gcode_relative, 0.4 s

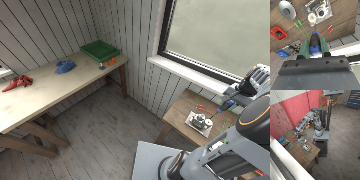R 390 -223 1041, 0 -2 -100, 74 67 -1, 31. Base. Head 12 49. Camera 16 183 1476, 64 14 -75, 21 -98 0

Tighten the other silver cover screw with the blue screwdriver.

G91 G1 X3.6 Y0.0 Z-0.1 A0.1 B0.1 C-51.3 S21.6
